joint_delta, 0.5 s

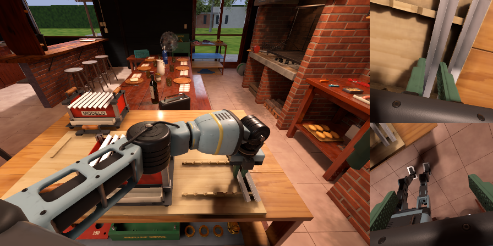R joints -12 137 42 113 -46 83 -133, 350 -253 334, 0 0 -100, 0 -100 0, 110. L joints 91 -7 -92 50 -95 84 -104, 518 -63 38, 0 0 -100, 30 -95 0, 19. Torso joints 512. Base. Head 17 34. Camera 104 26 526, 79 24 -57, 29 -96 0

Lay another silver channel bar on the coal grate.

R500501500500500500500500 L546534524560526545523481 B500500500
